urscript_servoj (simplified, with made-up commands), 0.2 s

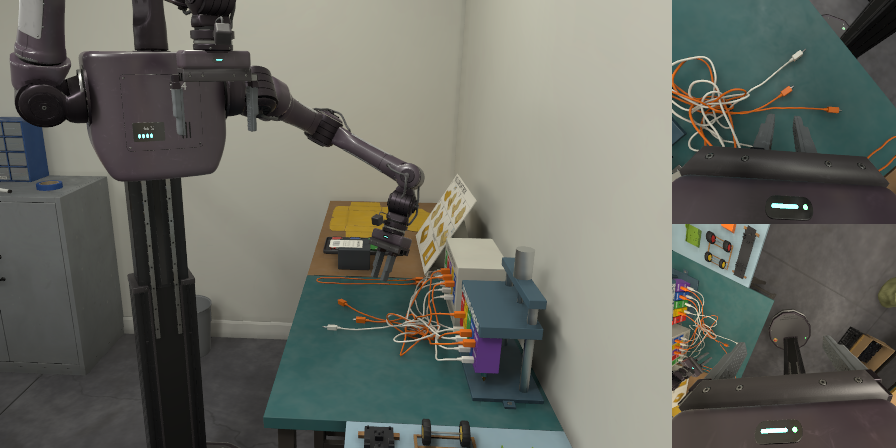R joints 161 -5 -137 92 -27 69 -162, 443 36 591, 0 0 -100, 0 -100 0, 110. L joints -55 53 40 78 -76 4 -29, 160 543 124, 9 -37 -92, -97 -24 0, 26. Torso joints 921. Base. Camera 1366 -211 706, -85 44 -29, 45 89 0
right: servoj([2.8170, -0.0853, -2.3825, 1.6036, -0.4672, 1.2063, -2.8331])
right: rq_move(0)
left: servoj([-0.9525, 0.9207, 0.6912, 1.3541, -1.3300, 0.0699, -0.5019])
left: rq_move(195)
set_torso([0.921])
set_base([0.000, 0.000, 0.0000])

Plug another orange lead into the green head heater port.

right: servoj([2.8162, -0.0863, -2.3827, 1.6016, -0.4672, 1.2077, -2.8333])
left: servoj([-0.8996, 1.0782, 0.4605, 1.3575, -1.2727, 0.1136, -0.6837])
set_base([0.000, 0.000, -0.0004])
